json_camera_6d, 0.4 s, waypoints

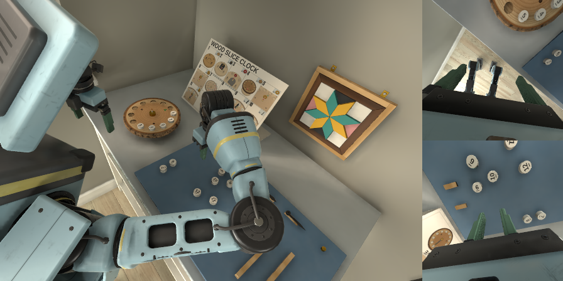R -10 42 703, -13 67 73, -78 39 -49, 32. L -355 -60 632, -12 68 73, 91 37 -20, 110. Base. Camera 624, 12 -67 -73
{"right": {"position": [-0.010, 0.042, 0.703], "rotation": [0.614, 0.631, -0.474, -0.779, 0.389, -0.492], "gripper": 0.032}, "left": {"position": [-0.355, -0.060, 0.632], "rotation": [0.406, -0.635, 0.657, 0.906, 0.374, -0.198], "gripper": 0.110}, "base": [0.000, 0.000, 0.000]}

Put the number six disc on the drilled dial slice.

{"right": {"position": [0.043, 0.087, 0.710], "rotation": [0.564, 0.652, -0.507, -0.816, 0.345, -0.464], "gripper": 0.032}, "left": {"position": [-0.355, -0.060, 0.633], "rotation": [0.406, -0.635, 0.657, 0.906, 0.375, -0.197], "gripper": 0.110}, "base": [0.000, 0.000, 0.000]}
